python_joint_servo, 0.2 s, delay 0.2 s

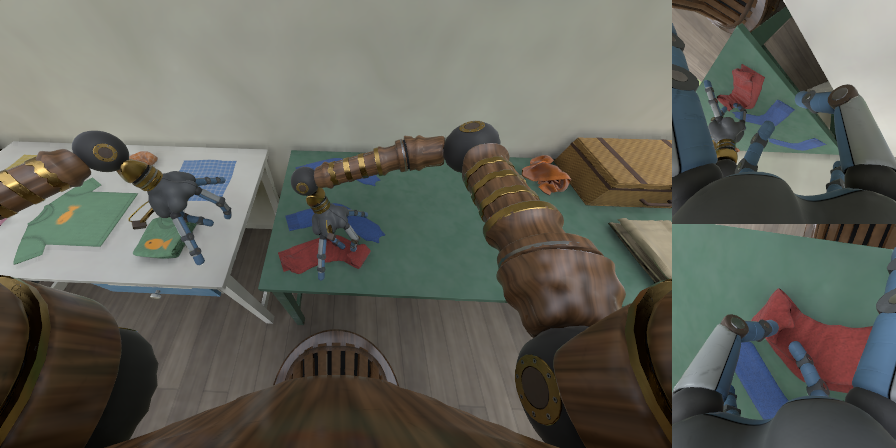R joints 12 84 -111 99 97 -98 31, 482 -35 843, -29 -45 -84, 45 71 -54, 30, tips 0 -25 179, 146 0 157, 0 25 179, -146 0 157. L joints 90 88 -95 125 106 -71 -54, 497 367 988, 4 -43 -90, -8 90 -43, 51, tips 0 35 179, 146 0 157, 0 -35 179, -146 0 158. Torso joints 315. Base. Head 0 56. Camera 107 4 1547, 55 0 -83, 1 -100 0
right.servo_j([0.211, 1.460, -1.938, 1.736, 1.690, -1.715, 0.541])
right.gripper.move(0.030)
right.move_thumb(0.000, -0.025, 0.179)
right.move_index(0.146, 0.000, 0.157)
right.move_middle(0.000, 0.025, 0.179)
right.move_ring(-0.146, 0.000, 0.157)
left.servo_j([1.574, 1.536, -1.664, 2.178, 1.845, -1.234, -0.945])
left.gripper.move(0.051)
left.move_thumb(0.000, 0.035, 0.179)
left.move_index(0.146, 0.000, 0.157)
left.move_middle(0.000, -0.035, 0.179)
left.move_ring(-0.146, 0.000, 0.158)
torso.move(0.315)
base.move(0.000, 0.000, 0.000)
head.move(0.005, 0.979)

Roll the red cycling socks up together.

right.servo_j([0.221, 1.478, -1.936, 1.761, 1.689, -1.695, 0.549])
right.move_index(0.146, 0.000, 0.158)
right.move_middle(0.000, 0.024, 0.179)
left.move_thumb(0.000, 0.036, 0.179)
left.move_index(0.146, 0.000, 0.158)
left.move_middle(0.000, -0.035, 0.178)
